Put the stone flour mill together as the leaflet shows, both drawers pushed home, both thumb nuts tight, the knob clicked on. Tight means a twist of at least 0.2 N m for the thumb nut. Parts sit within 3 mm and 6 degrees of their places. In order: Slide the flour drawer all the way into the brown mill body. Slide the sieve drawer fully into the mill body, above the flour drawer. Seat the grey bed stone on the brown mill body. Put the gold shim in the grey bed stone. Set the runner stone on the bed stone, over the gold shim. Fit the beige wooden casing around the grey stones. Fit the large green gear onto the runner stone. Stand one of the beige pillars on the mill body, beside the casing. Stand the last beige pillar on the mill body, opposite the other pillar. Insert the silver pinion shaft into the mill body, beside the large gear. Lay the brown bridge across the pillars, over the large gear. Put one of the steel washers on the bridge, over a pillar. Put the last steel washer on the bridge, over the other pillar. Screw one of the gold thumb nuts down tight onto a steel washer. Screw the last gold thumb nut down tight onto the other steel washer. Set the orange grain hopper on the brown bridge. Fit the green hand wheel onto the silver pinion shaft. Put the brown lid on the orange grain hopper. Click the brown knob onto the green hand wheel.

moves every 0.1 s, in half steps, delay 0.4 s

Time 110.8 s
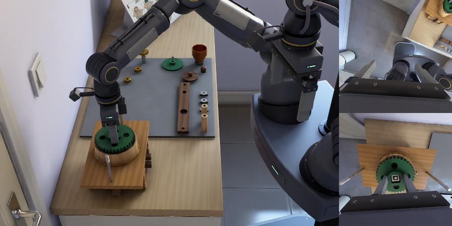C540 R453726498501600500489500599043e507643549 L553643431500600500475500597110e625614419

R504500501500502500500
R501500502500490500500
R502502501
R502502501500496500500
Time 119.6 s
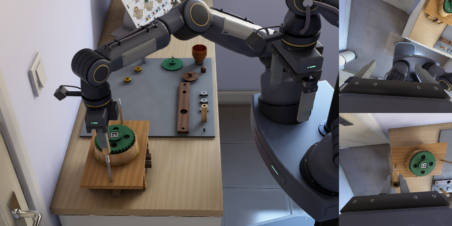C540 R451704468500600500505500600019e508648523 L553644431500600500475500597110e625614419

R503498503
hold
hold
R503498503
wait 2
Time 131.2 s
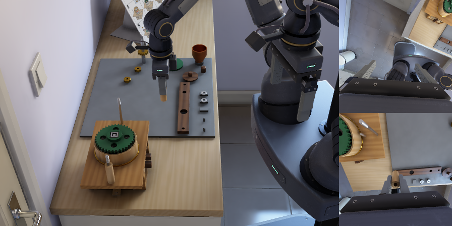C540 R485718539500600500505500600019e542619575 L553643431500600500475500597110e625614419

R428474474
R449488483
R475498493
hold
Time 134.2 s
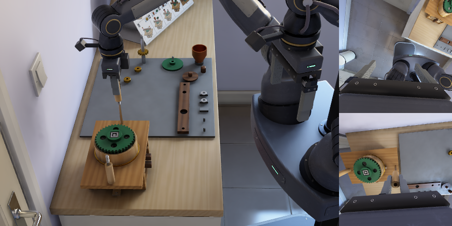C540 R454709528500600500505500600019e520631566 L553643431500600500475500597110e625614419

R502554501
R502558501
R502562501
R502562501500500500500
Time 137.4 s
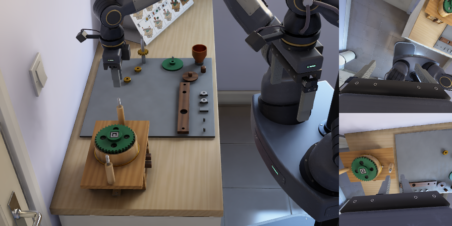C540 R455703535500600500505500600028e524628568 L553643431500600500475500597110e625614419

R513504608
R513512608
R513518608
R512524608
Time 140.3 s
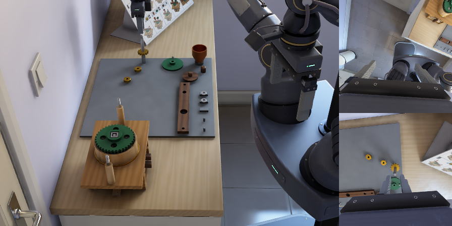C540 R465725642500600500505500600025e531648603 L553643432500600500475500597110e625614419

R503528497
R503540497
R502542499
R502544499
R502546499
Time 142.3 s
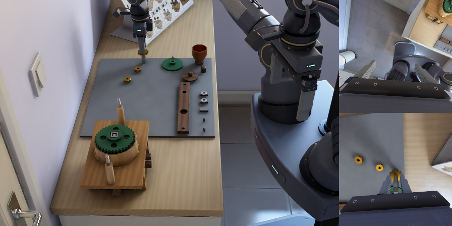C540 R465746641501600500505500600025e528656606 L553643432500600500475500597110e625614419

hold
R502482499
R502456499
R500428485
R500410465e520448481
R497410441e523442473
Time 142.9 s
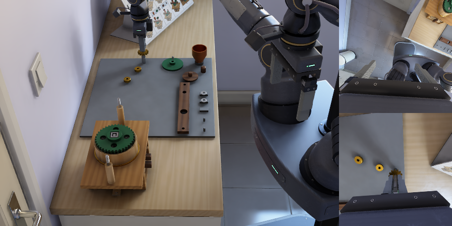C540 R466746642501600500505500600012e528656606 L553643432500600500475500597110e625614419

R494414423500498500500
R495426413500498500500
R494430408
R493434406
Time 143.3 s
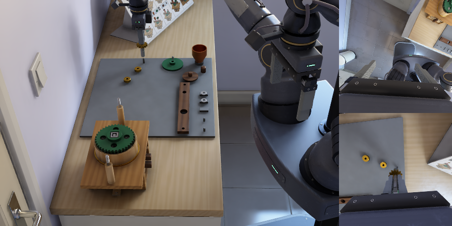C540 R465734639500600500505500600012e530649604 L553643432500600500475500597110e625614419

R493438404
R492440400
R495444398
R493446398
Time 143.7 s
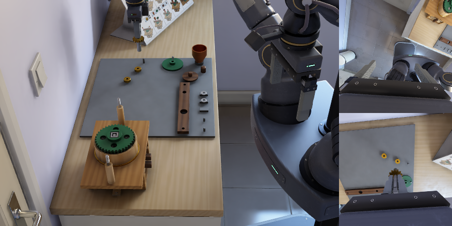C540 R464718622500600500504500600012e534637596 L553643432500600500475500597110e624614419

R492448395
R492452395
R492456393
R494460394500498500500e492492477
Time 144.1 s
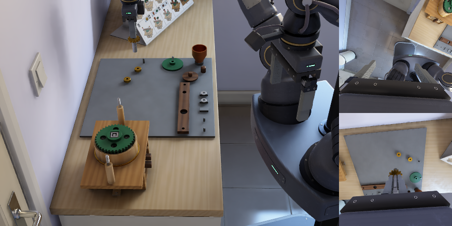C540 R462708605500600500504500600012e537629589 L553643432500600500475500597110e624614419

R492464393
R493470391
R492474389
R492480389
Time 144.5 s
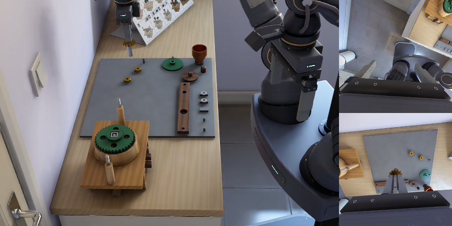C540 R460698583500600500504500600012e537625582 L553643432500600500475500597110e625614419

R492488389
R492500387
R492514389
R492532395
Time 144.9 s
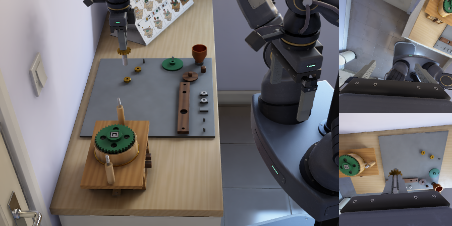C540 R458691558500600501503499600012e533624576 L553643432500600500475500597110e625614419

R492552408498498501500
R495572425e460530473
R499588448e461532482
R499584468500500500500e468528488
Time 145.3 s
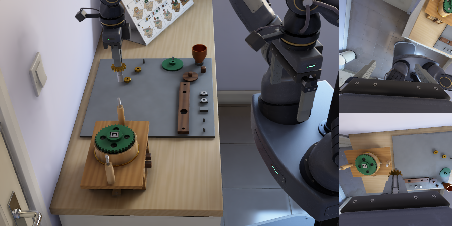C540 R456691538500600501503499600012e526626567 L553643431500600500475500597110e625614419

R501568484
R502542494
R502518501
hold
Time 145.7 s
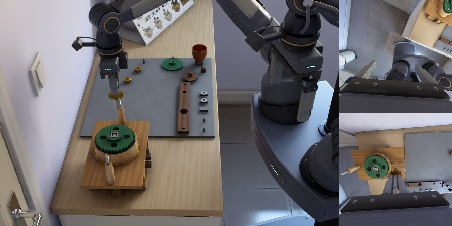C540 R454705519500600500503500600012e518632561 L553644431500600500475500597110e625614419

hold
hold
hold
hold
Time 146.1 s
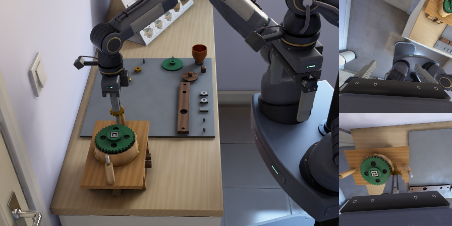C540 R454716517500600500503500600012e515635560 L553644431500600500475500597110e625614419

R503498503
hold
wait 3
R502502501
R502506501
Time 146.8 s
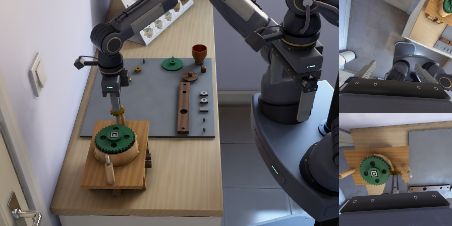C540 R454716517500600500503500600012e515634560 L553643431500600500475500597110e625614419

R502508501
R500508500
R502506501
R502506501
R502504501
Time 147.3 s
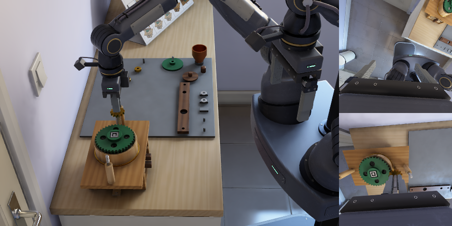C540 R454717517500600500503500600012e515635560 L553643431500600500475500597110e625614419

R502506501
R502506501
R502508501
R502508501
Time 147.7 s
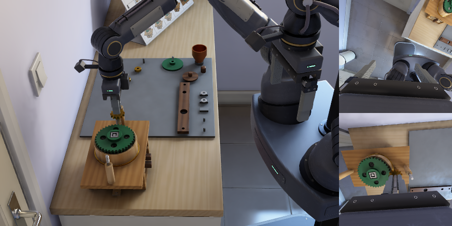C540 R454719517500600500503500600012e514635560 L553643431500600500475500597110e625614419

R502508501
R502508501
R504508501
R504508501
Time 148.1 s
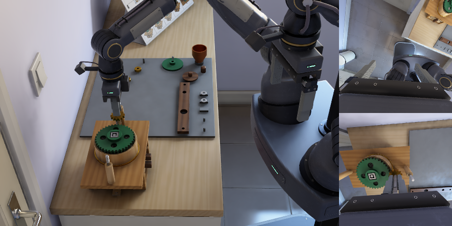C540 R453721517500600500503500600012e514636560 L553643431500600500475500597110e625614419

R502508501
R502508501
R502508501
hold
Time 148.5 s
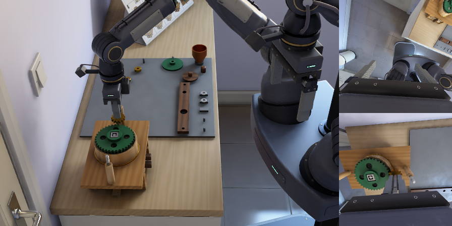C540 R454723517500600500503500600012e513637560 L553643431500600500475500597110e625614419

hold
hold
R502498501502500501510
R502498501502500501508
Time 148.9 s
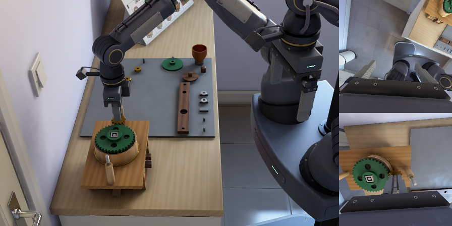C540 R454725517500600500503500600012e513637560 L553643431500600500475500597110e625614419

hold
hold
hold
hold
R502496501
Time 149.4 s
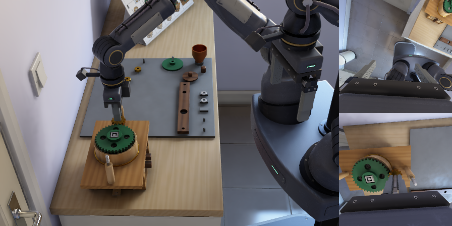C540 R454725517500600501503499600012e513637560 L553643431500600500475500597110e625614419

R502474501
R502448501
R502420501
R508410502500496500500
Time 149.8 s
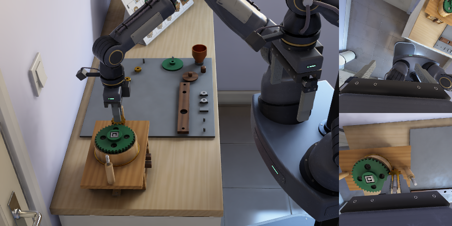C540 R454725517500600501503499600020e513637560 L553643431500600500475500597110e625614419

R533426510498480499500
R561454520500462500528
R581494535500448500500e553468551
R585522542500442500500
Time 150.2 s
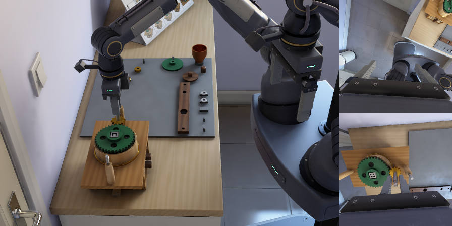C540 R454716517500600501503499600020e515634560 L553644431500600500475500597110e625614419

R581544551501440498500
R576552554501438498500
R571556557500440500500
R565558561498442499500
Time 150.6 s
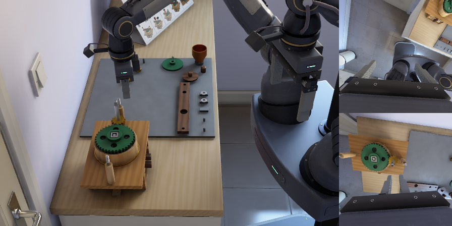C540 R464706521499600500479499598020e525627566 L553644431500600500475500597110e625614419

R563562569500446500500
R560566572500448500500
R553568572500450500500
R549570575501450498500
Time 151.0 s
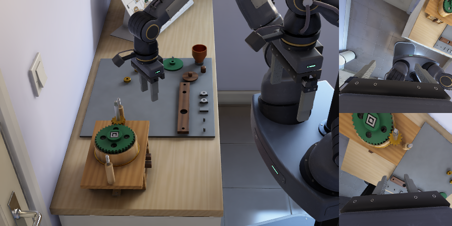C540 R479717532499600500441499580048e534623575 L553643431500600500475500597110e625614419

R543570580500450500500
R542570582500450500500
R539568579500452500500e500526542
R535566571500456500500
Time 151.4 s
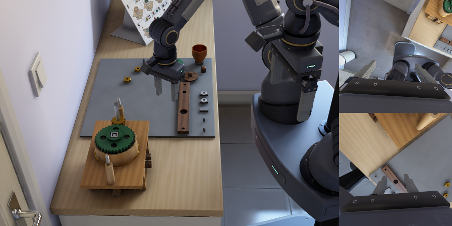C540 R490728544499600500417500556048e541623582 L553643431500600500475500597110e624614419

R528556559500468500500
R521540540502482501500
R513520519
hold
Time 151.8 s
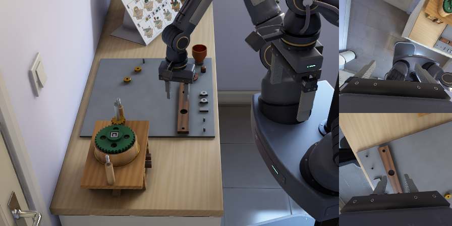C540 R498743560500600499403500524048e542626589 L553643432500600500475500597110e625614419

R500498500500500500500
R500498500
hold
R502502501
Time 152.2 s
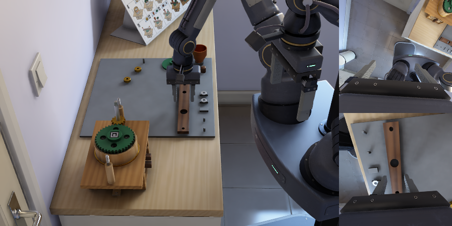C540 R503754571500600500400500504048e541630594 L553643432500600500475500597110e625614419

R502516501
R500530500
R500534500
R501528498
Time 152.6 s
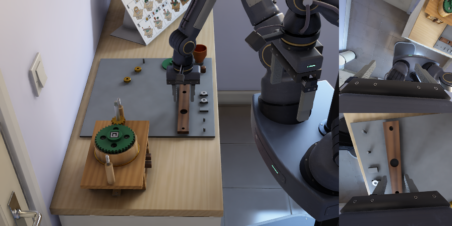C540 R503754571500600500400500504048e541630594 L553643432500600500475500597110e625614419

R502514499
R502504499
R502498501
hold
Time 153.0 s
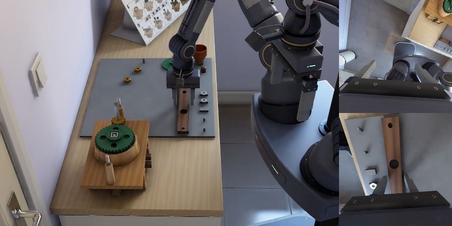C540 R503758571500600500400500504048e537634595 L553643432500600500475500597110e625614419

R502498501500500500460
R502498501500500500460
R502498501500500500460
hold
R501500498500500500462
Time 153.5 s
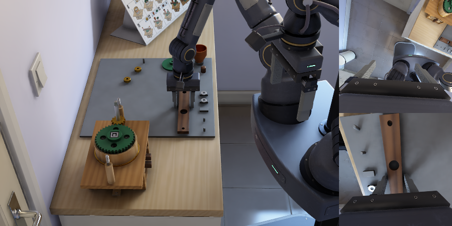C540 R503761571500600500400500504048e535635595 L553643432500600500475500597110e625614419

hold
R501498498
R502492501
R501480498
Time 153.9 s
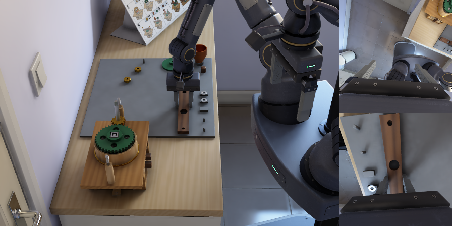C540 R503761571500600500400500504037e535635595 L553643432500600500475500597110e625614419

R495454490
R486430477
R474412461
R464408445
R457410435
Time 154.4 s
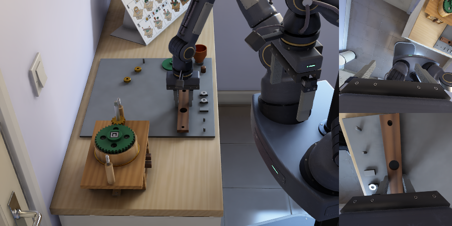C540 R503760571500600500400500504037e536634595 L553643432500600500475500597110e625614419

R452414429
R450420429
R449424426e480502484
R446428423
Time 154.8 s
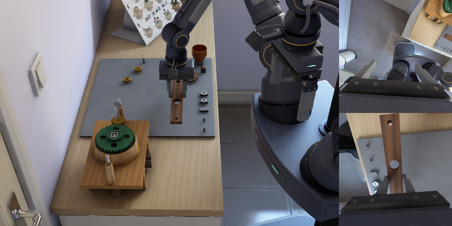C540 R497741562500600500400500504037e543626590 L553643432500600500475500597110e625614419

R446432421
R445434419499500502500
R444434416
R444440416
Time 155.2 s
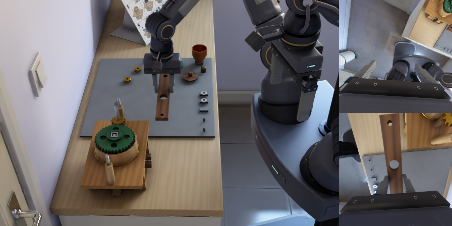C540 R486725547500600500400500504037e542624585 L553644431500600500475500597110e625614419

R440444413
R438452413
R437460410
R439476411
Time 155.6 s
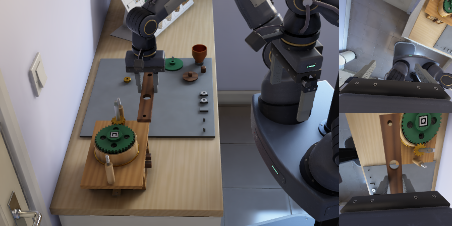C540 R475712531500600500400500504037e533626579 L553643431500600500475500597110e625614419

R442492414
R454508432
R468520455
R485516479
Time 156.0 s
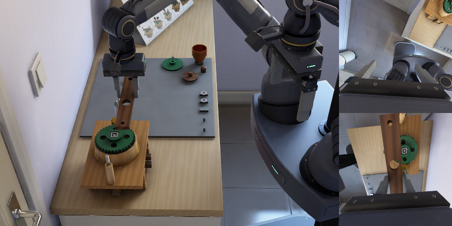C540 R462703513500600500400500504037e520632568 L553643431500600500475500597110e625614419

hold
hold
hold
R501500502
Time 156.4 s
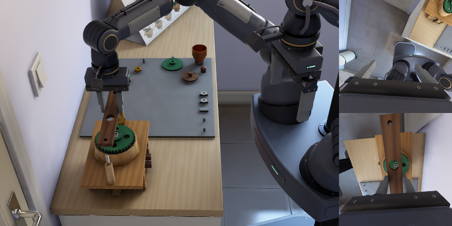C540 R453705500500600500400500504037e510639555 L553644431500600500475500597110e625614419

R501504502
R501508502e494510505
R501510502
R501510502
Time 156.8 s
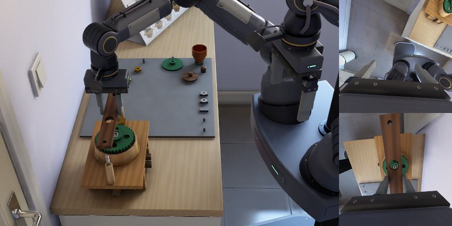C540 R453705499500600500400500504037e509640554 L553643431500600500475500597110e625614419

R502508501
R504506501
R503506503
R501506502
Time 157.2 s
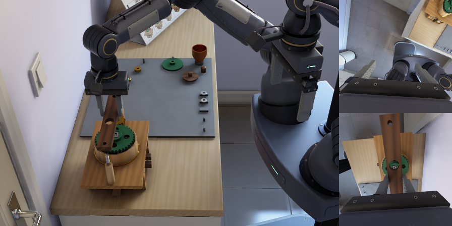C540 R452707500500600499400500504037e509641554 L553643431500600500475500597110e625614419

R502508501
R502510501
R502510501
R501510502
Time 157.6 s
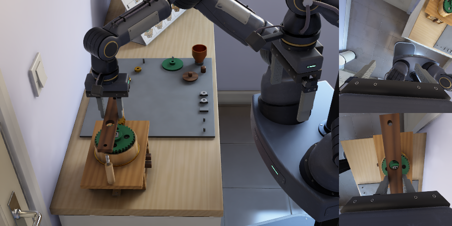C540 R453709500500600500400500504037e509642555 L553643431500600500475500597110e625614419

R502510501
R502510501
R502510501
R502510501
